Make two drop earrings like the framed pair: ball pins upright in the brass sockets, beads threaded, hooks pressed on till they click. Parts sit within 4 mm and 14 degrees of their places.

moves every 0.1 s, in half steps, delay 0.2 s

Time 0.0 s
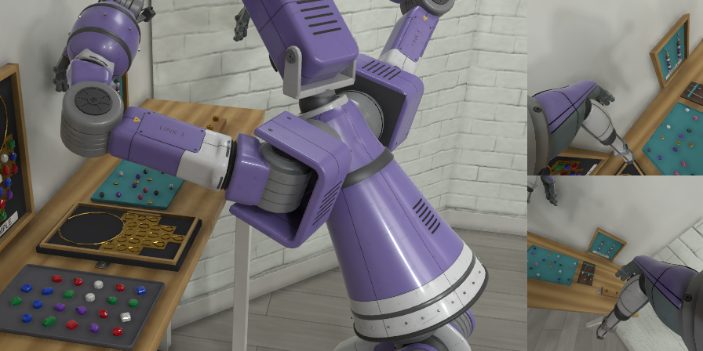C526 R505607642500600500414500551096t515488623i521606624m504606625r487607622e597581645 L419623592500600500586500450096t515512623i521394624m504394625r487393622e438607511

hold
B500499500
B501496501
B501492502
B502488503
B503484504
B503480505
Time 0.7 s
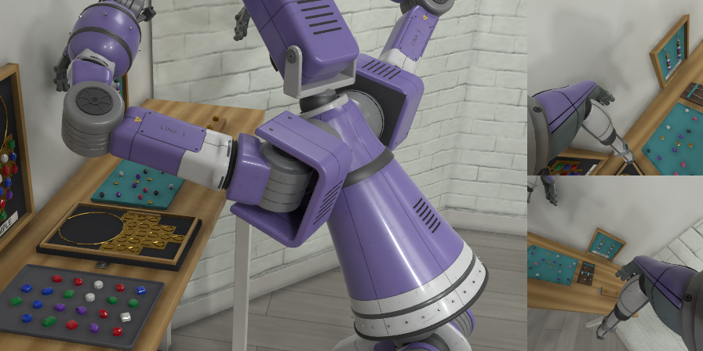C526 R506607643500600500414500550096t515488623i521606624m504606625r487607622e597581646 L420623593500600500586500450096t515512623i521394624m504394625r487393622e439607512

B504477506
B504475507
B505471508
B505468508
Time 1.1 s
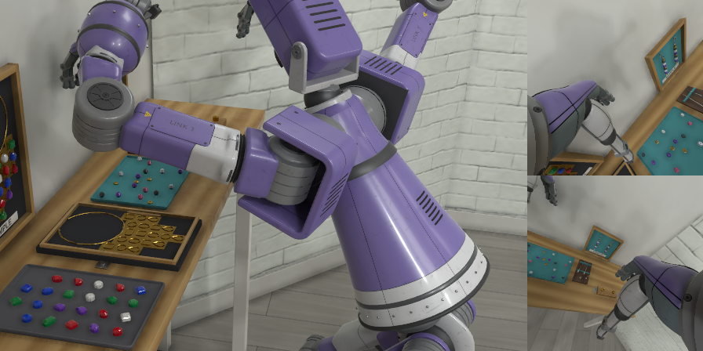C526 R507607650500600500413500549096t515488623i521606624m504606625r487607622e599581654 L422623599500600500587500451096t515512623i521394624m504394625r487393622e442607518

B506466508
B506464509
B506463510
B506462510
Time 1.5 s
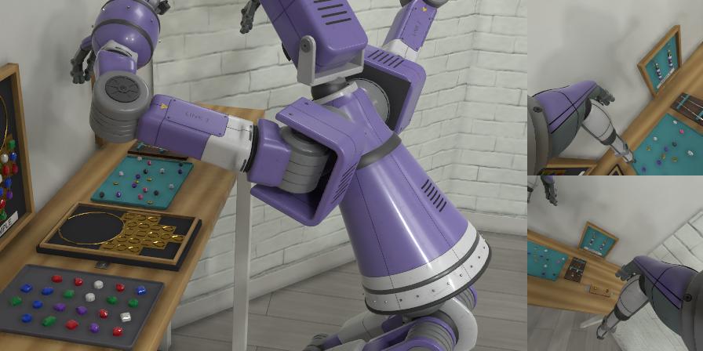C526 R509607661500600500412500547096t515488623i521606624m504606625r487607622e601581668 L425623608500600500588500453096t515512623i521394624m504394625r487393622e447607528

B507460510
B507460510
B506461510
B506462510
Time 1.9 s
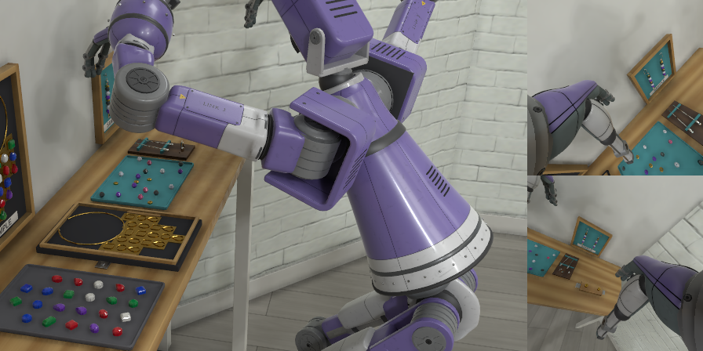C526 R512607675500600500410500544096t515488623i521606624m504606625r487607622e603581684 L429623619500600500590500456096t515512623i521394624m504394625r487393622e454607540

B506462510
B506463509
B506465509
B506467508
